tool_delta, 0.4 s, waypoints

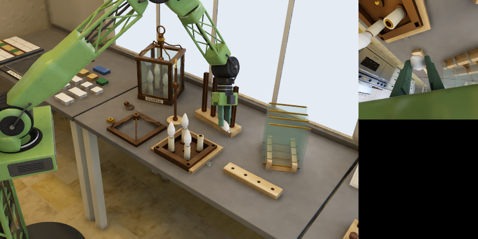R 202 891 1325, 1 88 -48, 74 32 59, 31. Base. Camera 1029, 1 54 84, 100 -2 0

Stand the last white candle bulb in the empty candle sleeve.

R527469494499550496497 B500500500
